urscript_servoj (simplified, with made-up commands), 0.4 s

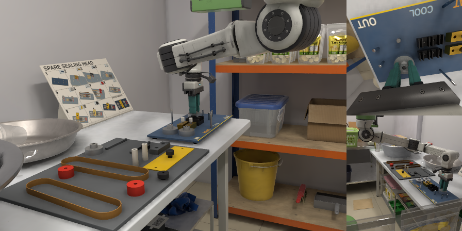R joints 14 78 83 56 -76 -89 -70, 764 -442 55, 0 0 -100, -1 100 0, 23. Torso joints 316. Base. Camera 206 779 348, 46 -86 -23, -88 -47 -4
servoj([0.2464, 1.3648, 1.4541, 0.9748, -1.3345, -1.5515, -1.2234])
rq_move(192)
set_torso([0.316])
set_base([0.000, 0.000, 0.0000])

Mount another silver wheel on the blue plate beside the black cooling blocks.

servoj([0.2493, 1.3535, 1.4561, 0.9658, -1.3267, -1.5419, -1.2184])
rq_move(219)
